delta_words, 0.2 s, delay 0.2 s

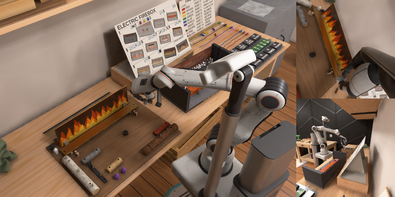R -18 996 1063, 14 91 39, -95 1 30, 5, tips 22 47 176, 23 82 178, 9 64 90, -14 60 80, -31 60 72. Base. Camera 1199, 0 68 73, 100 0 0

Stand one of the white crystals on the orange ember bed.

R right 43 up 6 away 93 cw 1 close 4t501510498i501490497m500500500r499500501l501500500 B500500500
